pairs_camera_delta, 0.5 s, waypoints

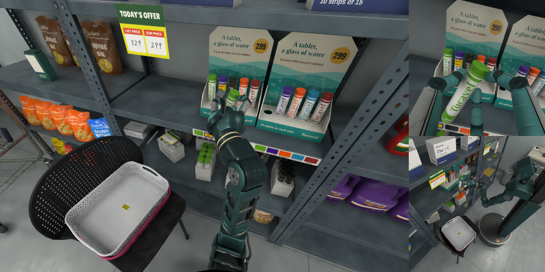R 87 -100 542, 27 -64 73, 91 41 3, 32, tips 0 -29 158, 19 11 152, -19 11 153. Base. Head 9 43. Camera 851, 0 -74 -68

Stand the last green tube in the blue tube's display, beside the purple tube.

position x=+110 y=-8 z=-26 rotation rx=+4.9 ry=+25.2 rz=-2.0 grip=-15 thumb thumb_x=+0 thumb_y=+14 thumb_z=-4 index index_x=-9 index_y=-6 index_z=-4 middle middle_x=+8 middle_y=-5 middle_z=-4
